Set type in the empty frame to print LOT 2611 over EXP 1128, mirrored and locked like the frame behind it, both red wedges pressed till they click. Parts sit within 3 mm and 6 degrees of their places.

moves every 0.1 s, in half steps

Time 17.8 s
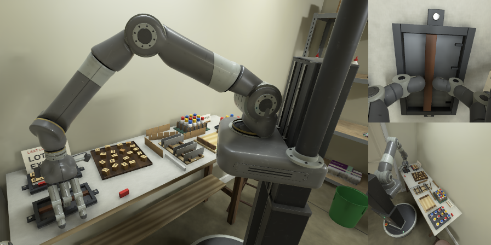C523 R399637388501600495565496424012t500480658i530612667m500515661r470610668e470501401

Rt500494500i500509493r500510493
Ri500510492r500511492
Ri500507494r500508494
Ri500504496m500500499r500504496
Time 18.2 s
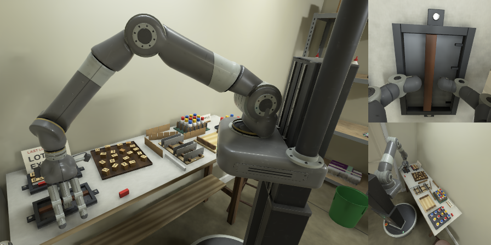C523 R399637388501600495565496424026t500474658i530622659m500524661r470622660e470501401

Rm500500499
Ri500502498r500502498
hold
R500498500r500501499
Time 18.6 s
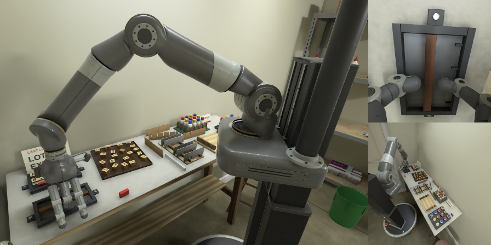C523 R399637388501600495565496424027t500474658i530624657m500524660r470624657e470501401

R501494502
R502490504500502500500
R502484513500506500500
R501474535498518501500
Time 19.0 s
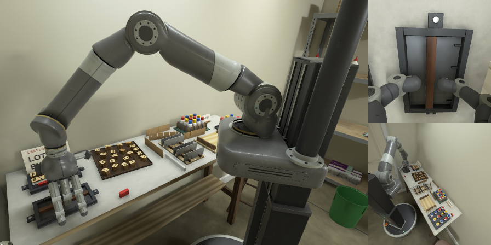C523 R399635390500600495562496421027t500474658i530624657m500524660r470624657e470499401

R502464559496530502500
R505462584497540504500
R505464599497548504500
R506474606497552504500e517470536
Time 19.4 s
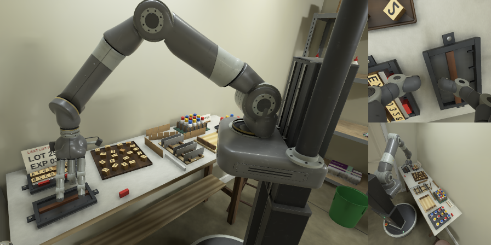C523 R400627409496600493533495406027t500474658i530624657m500524660r470625657e474491409

R505482608497554504500
R504492609500556504500
R504498611500556504500
R504500611501554506500
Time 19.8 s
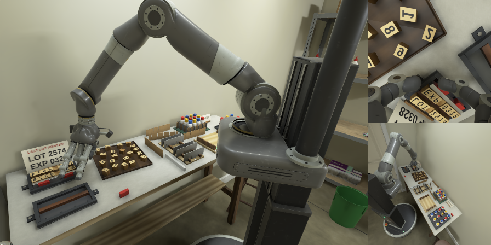C523 R401625434490599495491495401027t500474658i530624657m500524660r470625657e477488417

R506500610501554506500
R506500610503554505500e499506521
R505502608503554505500e494512514
R504508600502552504500
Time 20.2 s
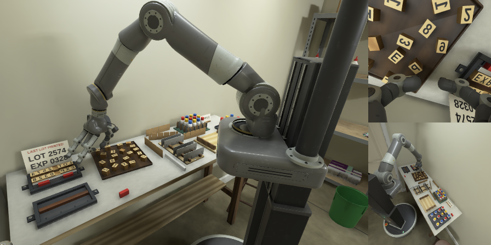C523 R402626458485599502451494413027t500474658i530624657m500524660r470625657e477489423

R504512596502548504500
R504516587504544505500
R503516576504538505500
R501514553504526503500
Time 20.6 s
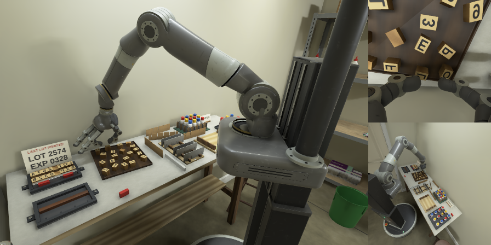C523 R403629476484598508426494433027t500474658i530624657m500524660r470625657e474494427

R500508533503516501500
R502504517500508500500
hold
hold
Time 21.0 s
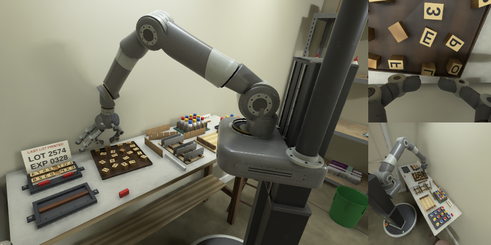C523 R403630479485598509423494437027t500474658i530624657m500524660r470625657e473496428

hold
hold
R502506499
R502514499501498502500
R502520499500496500500
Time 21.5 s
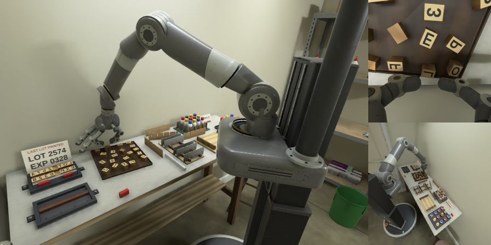C523 R403631479484598509423494436027t500474658i530624657m500524660r470625657e473497428

R502520499
R500516500500498500500
R500510500
hold
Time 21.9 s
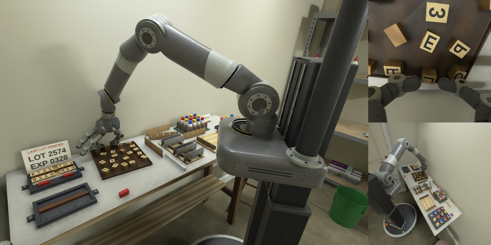C523 R404635479484598509424494435027t500474658i530624657m500524660r470625657e472499430

hold
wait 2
Rt500505500m500496500
Rm500495500
Rt500505500m500495500
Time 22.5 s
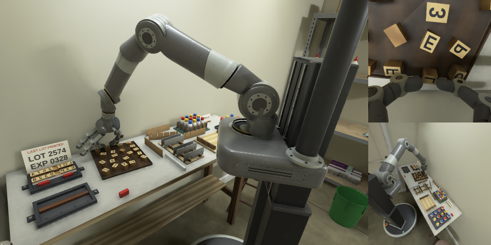C523 R404635479484598509425494435020t500477658i530624657m500520660r470625657e472499430

Rt500504500m500496500
Rt500499499i500499501m500499499r500499501
Rt500499499i500497503m500498499r500496504
Rt500500499i500496504m500497499r500495504
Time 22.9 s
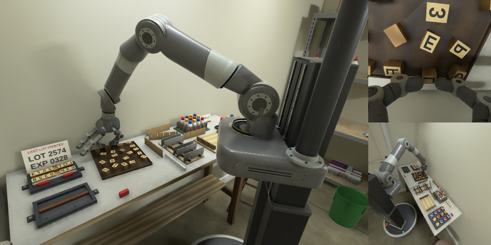C523 R404635479484598509425494435018t500477658i530623658m500519660r470623659e472499430

Ri500495505r500494505
Ri500495504
R500492500i500498502r500497502
R501484497
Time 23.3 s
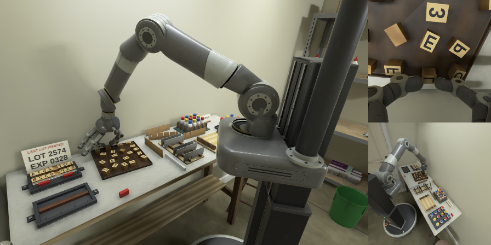C523 R404634479484598509425494435018t500477658i530619662m500518660r470617663e472498430

R501472488500494500500i500499500
R501464475502484499500i500501499
R503462445500468500500i500501499e520460482
R506468420500452500500i500499501
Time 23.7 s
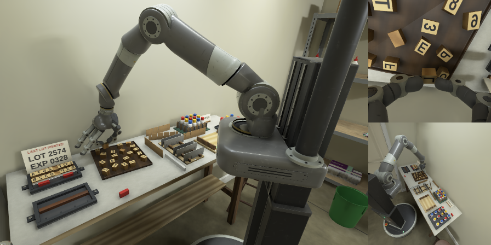C523 R404626470483598506438494422018t500477658i530619662m500518660r470616663e476492427

R506478402500440500500
R505486391499434498500
R505494389499432498500
R505498386500432500500
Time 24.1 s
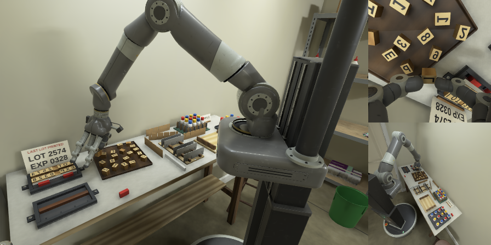C523 R405624449482598499477495403018t500477658i530617664m500518660r470616663e481484425

R505500386500432500500
R504498387497432499500e503494488
R505504391497434499500e496502487
R504508396499438498500e493508490
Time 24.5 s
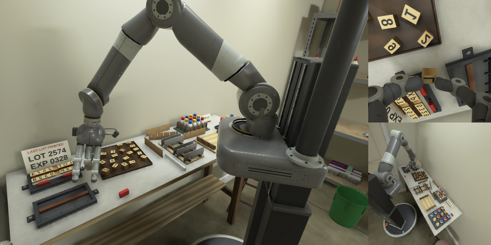C523 R406624424485598490529494405018t500477658i530617664m500518660r470616663e481482422

R503514405499444498500e489514490
R503516419498450501500
R503514441498464501500
R501510464500478500500
